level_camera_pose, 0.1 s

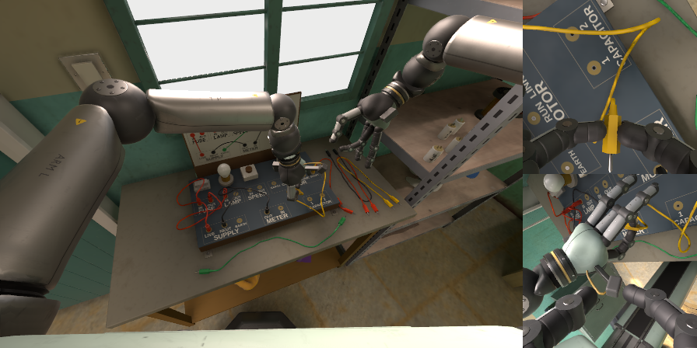R 211 370 418, -67 69 -27, 74 66 -17, 21, tips 0 -20 144, 23 98 133, 0 19 146, -23 103 129. L 116 549 387, 27 96 1, -31 9 -95, 7, tips 0 15 130, 23 -78 145, 0 -10 131, -23 -78 145. Base. Head -1 50. Camera 660, 0 77 64, 100 0 0
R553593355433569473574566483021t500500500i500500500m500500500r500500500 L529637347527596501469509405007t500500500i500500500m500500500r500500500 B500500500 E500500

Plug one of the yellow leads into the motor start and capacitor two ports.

R553593355433569473574566484022i500504496m500500499r500499500 L529644348512599504461508408000t500483488m500527479
